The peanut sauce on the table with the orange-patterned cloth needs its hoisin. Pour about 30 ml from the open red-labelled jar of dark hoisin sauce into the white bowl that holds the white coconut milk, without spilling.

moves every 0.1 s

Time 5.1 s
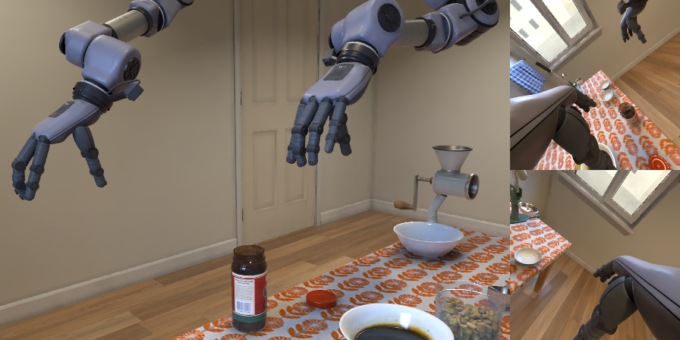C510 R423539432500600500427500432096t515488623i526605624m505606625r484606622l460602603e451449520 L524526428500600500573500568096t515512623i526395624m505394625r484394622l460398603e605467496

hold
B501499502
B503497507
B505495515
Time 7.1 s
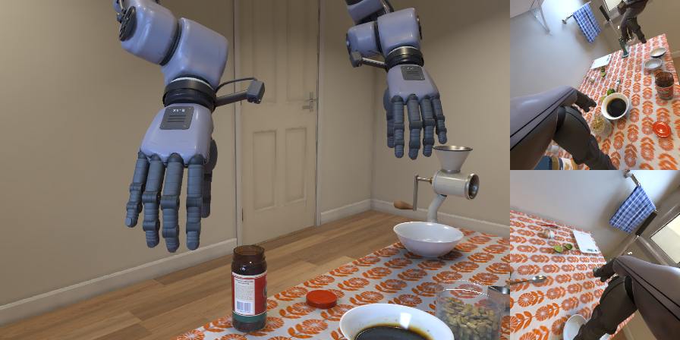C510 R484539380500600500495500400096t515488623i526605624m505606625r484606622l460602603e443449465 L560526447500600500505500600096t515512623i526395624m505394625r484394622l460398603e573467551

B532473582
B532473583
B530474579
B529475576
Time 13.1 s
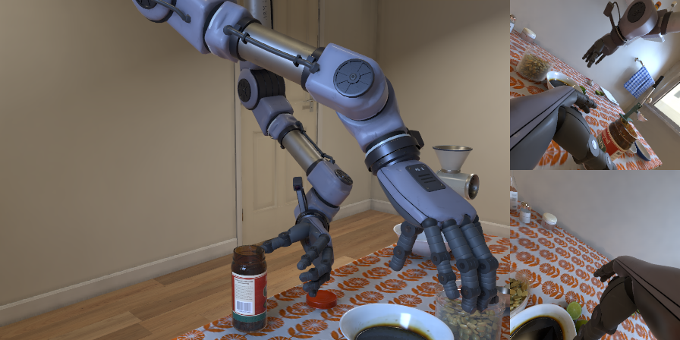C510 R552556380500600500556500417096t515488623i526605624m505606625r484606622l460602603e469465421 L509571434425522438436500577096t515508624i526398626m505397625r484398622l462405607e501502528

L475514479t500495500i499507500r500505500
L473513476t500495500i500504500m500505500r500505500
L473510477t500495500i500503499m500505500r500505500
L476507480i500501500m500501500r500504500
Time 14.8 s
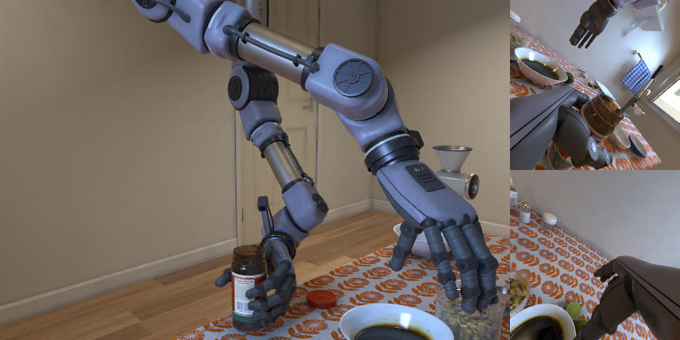C510 R552556379500600500556500417096t515488623i526605624m505606625r484606622l460602603e469465421 L492578420425522438436500577063t515493625i524415625m505415625r486415622l464417609e497503512

Lt500496500i500505500m500505500r500505500l501505500
Lt500496500i500505500m500505500r500505500l501506500
Lt500496500i500505500m500505500r500505500l501506500
Lt500496500i500505500m500505500r500505500l501505500
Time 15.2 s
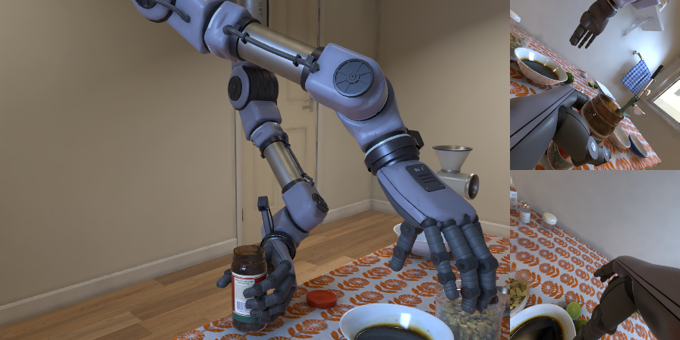C510 R552556379500600500556500417096t515488623i526605624m505606625r484606622l460602603e469465421 L492578420425522438436500577053t515489625i523421625m505421625r486420622l466423609e497503512

Lt500496500i500505500m500505500r500505500l500501500
Lt500496500i500505500m500505500r500505500
Lt500501500i500505500m500505500r500505500
Li500505500m500505500r500505500
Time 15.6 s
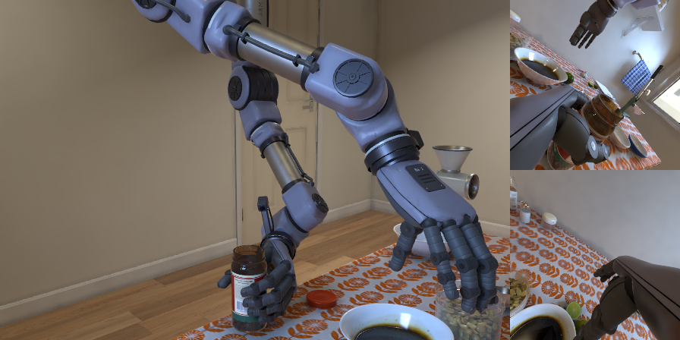C510 R552556380500600500556500417096t515488623i526605624m505606625r484606622l460602603e469465421 L492578420425522438436500577044t515486625i523428625m505428625r487427622l466423609e497503512

Li500505500m500505500r500505500
Li500505500m500505500r500505500
Li500505500m500505500r500500499
Li500505500m500505500r500499500
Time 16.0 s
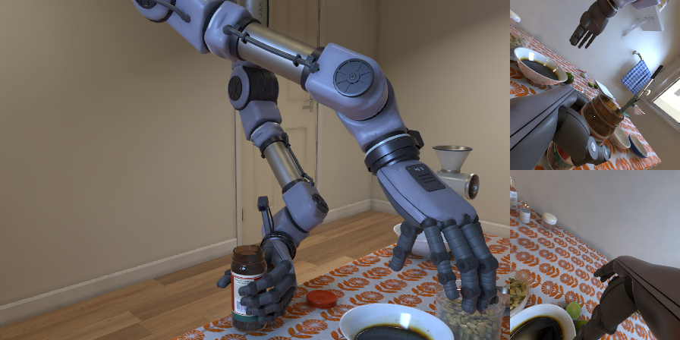C510 R552556379500600500556500417096t515488623i526605624m505606625r484606622l460602603e469465421 L492578420425522438436500577039t515488625i522434625m505434625r487429622l466423609e497503511

Li500505500m500505500
Li500501500m500505500
Lm500505500
Lt500496500i500502500m500501500r500501500l500501500
Lt500484498i499508498m500502498r500502499
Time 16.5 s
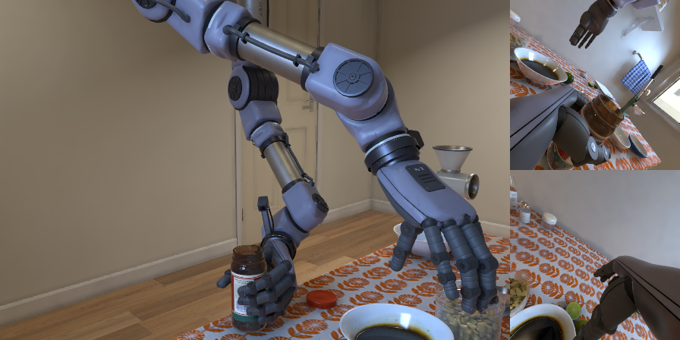C510 R552556379500600500556500417096t515488623i526605624m505606625r484606622l460602603e469465421 L492578420425522438436500577037t515488625i522435626m505438626r487429622l466423609e497503511

Lt501473495i499514496m500505497r500504499l500502500
Lt502467492i499518493m500508496r500504499l500503500
Lt502472493m500509496r500504499l500504500
Lt502474494i499518494m500510496r500505499l500504500
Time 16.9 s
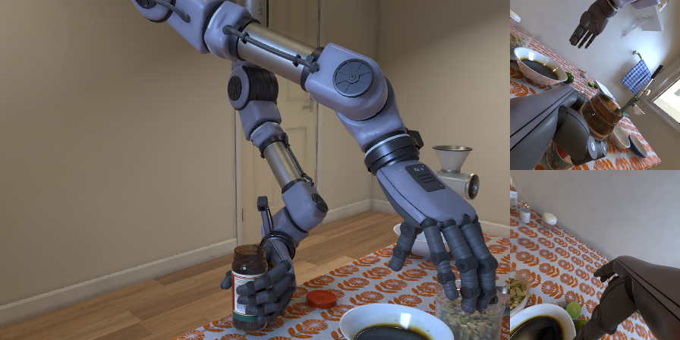C510 R552556379500600500556500417096t515488623i526605624m505606625r484606622l460602603e469465421 L492578420425522438436500577025t515479623i522439624m505439625r487430621l466424609e497503512

Ll500504500
Ll500504500
hold
L501499500
L501494500
